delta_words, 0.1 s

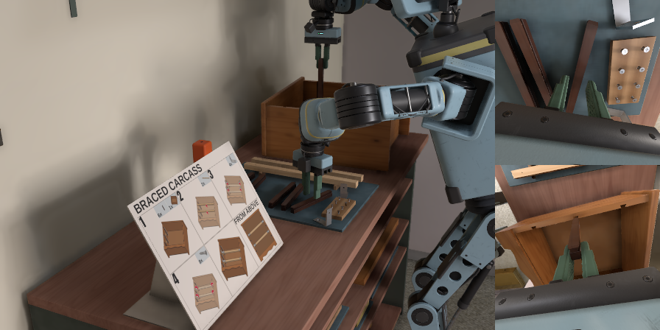R 240 409 1958, 0 100 0, -91 0 40, 13. L 170 702 1574, 0 100 0, 68 0 -73, 29. Base. Camera 750, -1 36 93, 100 2 0

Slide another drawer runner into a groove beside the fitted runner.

R right 0 tipaway 1 close 13 L down 19 tipaway 0 B500500500
